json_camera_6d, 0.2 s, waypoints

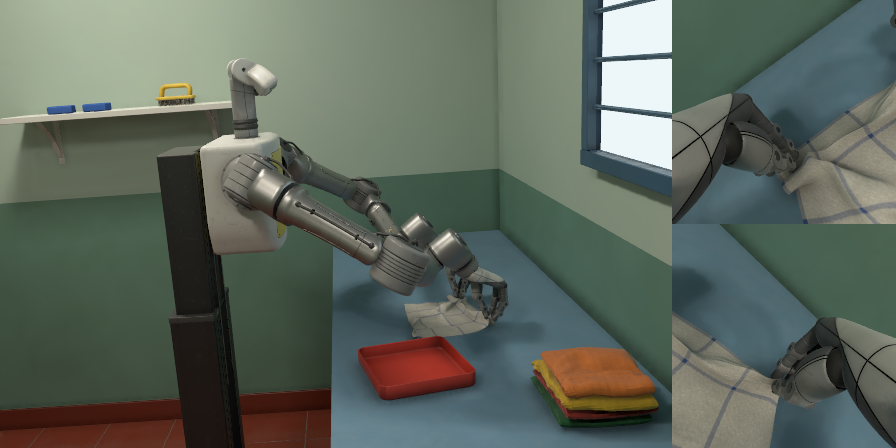R 406 238 1753, 9 97 23, 97 -14 20, 0, tips 18 46 133, 25 59 135, 6 58 135, -11 54 131. L 364 204 1955, 8 97 22, -99 11 -12, 0, tips 18 -45 136, 26 -55 136, 7 -54 136, -11 -51 132. Base. Camera 1482, -7 -97 -22
{"right": {"position": [0.406, 0.238, 1.753], "rotation": [-0.227, -0.205, 0.952, 0.970, -0.139, 0.202], "gripper": 0.000, "thumb": [0.018, 0.046, 0.133], "index": [0.025, 0.059, 0.135], "middle": [0.006, 0.058, 0.135], "ring": [-0.011, 0.054, 0.131]}, "left": {"position": [0.364, 0.204, 1.955], "rotation": [0.146, 0.210, -0.967, -0.986, 0.114, -0.124], "gripper": 0.000, "thumb": [0.018, -0.045, 0.136], "index": [0.026, -0.055, 0.136], "middle": [0.007, -0.054, 0.136], "ring": [-0.011, -0.051, 0.132]}, "base": [0.000, 0.000, 0.000]}

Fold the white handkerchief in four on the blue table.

{"right": {"position": [0.408, 0.241, 1.753], "rotation": [-0.227, -0.202, 0.953, 0.971, -0.128, 0.204], "gripper": 0.000, "thumb": [0.019, 0.061, 0.128], "index": [0.023, 0.049, 0.131], "middle": [0.006, 0.055, 0.133], "ring": [-0.011, 0.054, 0.131]}, "left": {"position": [0.367, 0.206, 1.959], "rotation": [0.146, 0.211, -0.967, -0.986, 0.105, -0.126], "gripper": 0.000, "thumb": [0.020, -0.065, 0.129], "index": [0.023, -0.045, 0.132], "middle": [0.006, -0.050, 0.133], "ring": [-0.011, -0.051, 0.132]}, "base": [0.000, 0.000, 0.000]}
